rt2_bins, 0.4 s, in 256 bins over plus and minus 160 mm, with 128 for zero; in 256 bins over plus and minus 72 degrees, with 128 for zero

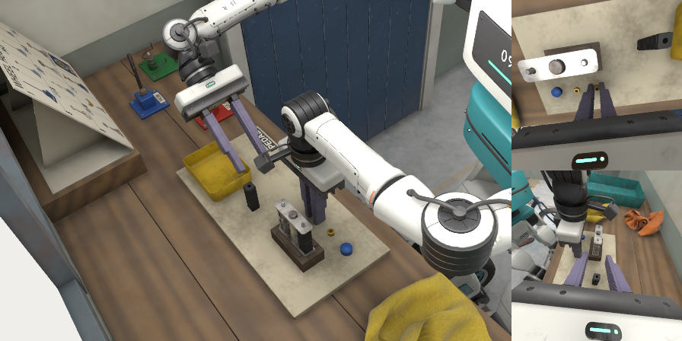R 552 -123 155, -24 75 -62, 95 30 0, 40. L 460 -56 28, 0 0 -100, 31 -95 0, 13. Camera 635 570 876, -8 -67 -73, -95 27 -14

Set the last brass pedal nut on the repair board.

0 128 128 128 128 128 128 175 128 128 128 128 128 128 208
